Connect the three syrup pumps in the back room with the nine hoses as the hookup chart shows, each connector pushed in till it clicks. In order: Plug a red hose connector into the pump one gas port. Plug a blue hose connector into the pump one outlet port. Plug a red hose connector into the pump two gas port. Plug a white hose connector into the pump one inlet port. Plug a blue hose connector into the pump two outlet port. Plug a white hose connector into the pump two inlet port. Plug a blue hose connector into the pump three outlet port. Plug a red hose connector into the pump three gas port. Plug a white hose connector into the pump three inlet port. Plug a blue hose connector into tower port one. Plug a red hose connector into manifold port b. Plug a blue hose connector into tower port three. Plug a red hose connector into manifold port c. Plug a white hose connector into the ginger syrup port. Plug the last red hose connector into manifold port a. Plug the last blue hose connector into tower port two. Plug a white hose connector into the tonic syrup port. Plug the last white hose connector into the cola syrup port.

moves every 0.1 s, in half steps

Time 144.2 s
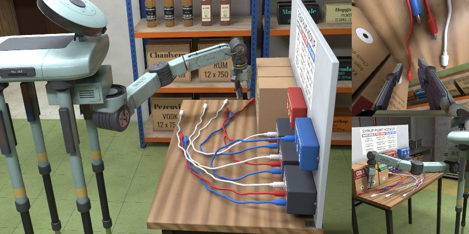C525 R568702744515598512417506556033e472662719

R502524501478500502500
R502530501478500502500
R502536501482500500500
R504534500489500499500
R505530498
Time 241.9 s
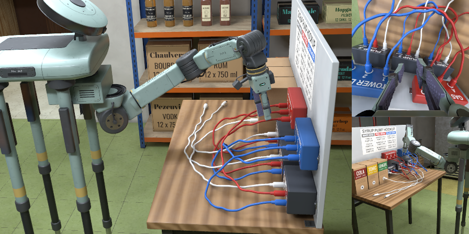C525 R564655595521598502487501599030e505633662

R468506605501480503500e469502590
R470504606501480503500e463500589
R470504606501480503500e461504584
R470506606501480503500e456508581
R470506606499480502500e453510577
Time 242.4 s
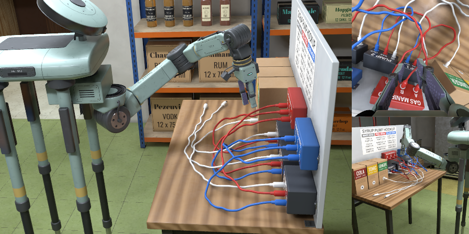C525 R556656623520598506469500595030e495634686

R469502608499480502500e448508574
R468504605501480503500e447508567
R471506604501480503500e447512563
R473508605502480501500e445514559
R474510606502480501526e436506555
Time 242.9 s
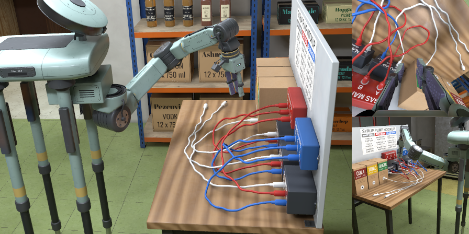C525 R548657650518598509454501589030e480637705

R480514604501480503500e437504548
R482518604500482500500e439508545
R488526606500482500500e431498538
R491532604502482501500e439500531
R495532601502482501500e454514528
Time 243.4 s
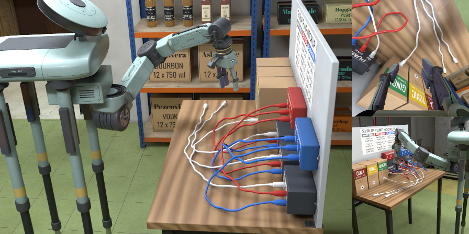C525 R544663681516598513437500578056e462638717

R498536600500484500500e461524527
R498538600500484500500e465526525
R497538602500482500500e468526522
R497538602502482501500e472526519
R498538600503484499500e476524517
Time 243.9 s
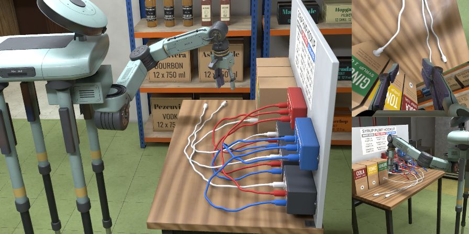C525 R543673709513598515426500567056e453645724

R499540601501484498500e479522514
R499540603500484500500e483522511
R499540603502484501500e486522509
R499542598503484499500e491524509
R499552594501484498500e495528509
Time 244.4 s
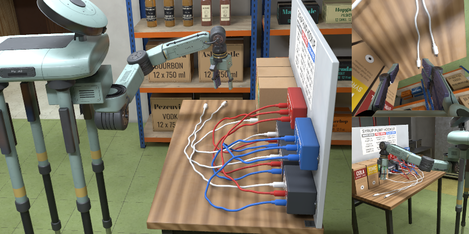C525 R543685737511598517417500555056e450652727

R500560583501486498500e498530508
R500564561503490499500
R499558536
R502542514
R502526505500500500500
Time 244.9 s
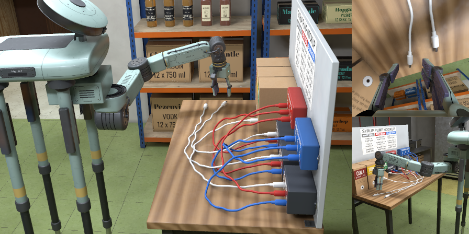C525 R542699751510598518413500549056e449660729

R502512501
hold
hold
hold
R500510500500500500471
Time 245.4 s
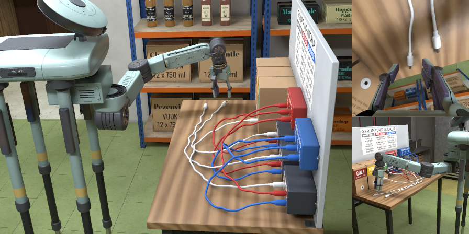C525 R543701751510598518413500549056e449661729

R500522500
R500536500e492510503
R500540500500498500500e492512503
R501536498e496518503
R501530498
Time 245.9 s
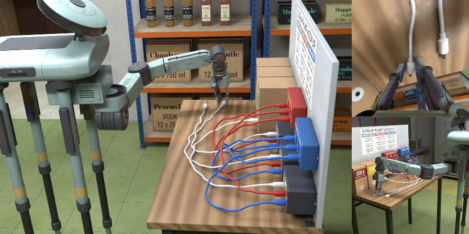C525 R543710751510598518412500548027e448664729

R500520500
R499512502
R500504500
hold
hold
R500500500500500500473
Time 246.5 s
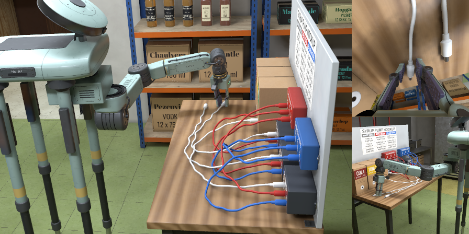C525 R543713751510598518412500548027e448666730

hold
hold
hold
hold
hold
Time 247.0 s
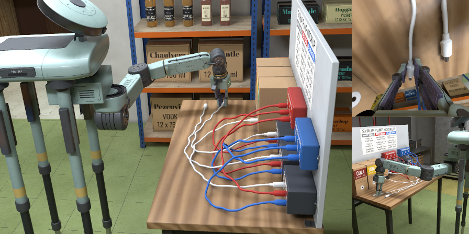C525 R543713751510598518412500548017e448666730

hold
hold
hold
hold
R500486500501504498500
R498470499501508498500
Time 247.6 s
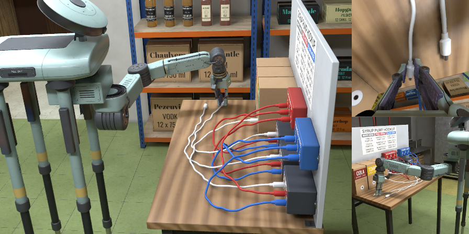C525 R543711751511598518413501550017e448666730

R496450495500516500500
R497438489499526502500e499470497
R501442480499532502500e497470496
R507454474500534500500e497476496
R508468471500536500500
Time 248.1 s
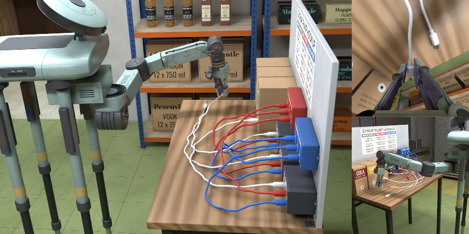C525 R543697746515598515429500571017e447659729

R509476469500536500500
R511484465500536500500
R514492464499536502500
R515496463499536502500
R515498463500534500500
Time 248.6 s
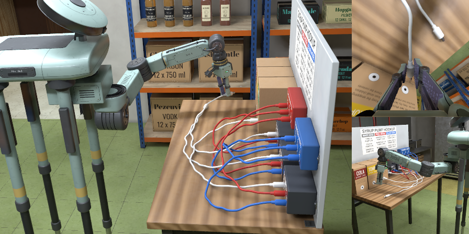C525 R546694737518598509457500590017e448659729

R515500463500534500500e505502498
R518504462498536499500e513500497
R519506463498536499500
R519508463500536500500
R521512464500536500500
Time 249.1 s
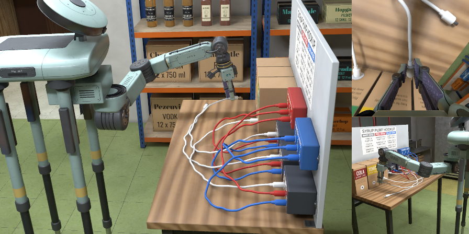C525 R551695726521598502489500599017e452661728

R525518465500534500500
R531528471500528500500
R537534476500522500500
R543532482500516500500
R547524488500510500500e540502484
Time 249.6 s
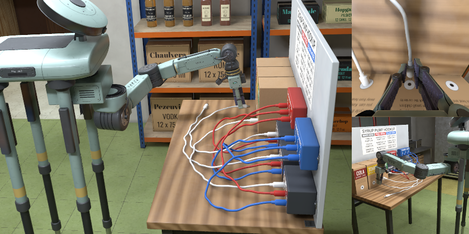C525 R561703720520598497511500599017e460666726

R537512494
R522502498
R510498498
R504498500
hold
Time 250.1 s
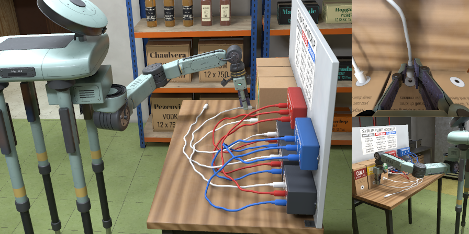C525 R565704719520598497512500599017e465665723

hold
hold
R504500500
R510500498
R512500499
R509500500
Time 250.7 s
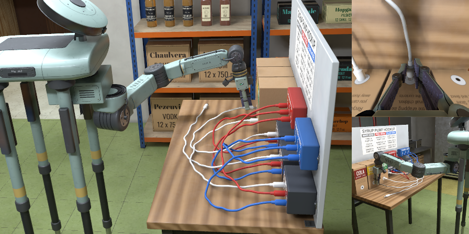C525 R567704719520598497512500599017e467665723

R507500499
R507498499
R506498501
R504498500501500498500
hold
R504498500501500498500
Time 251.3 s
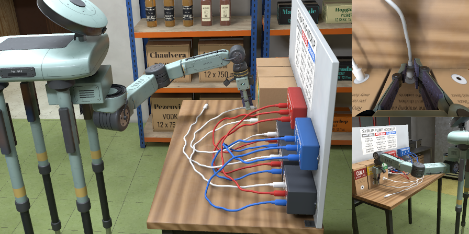C525 R568704719519598497512500599017e468665722

hold
R509498500
R514500498
R520500497500500496500
R520500497501500494500
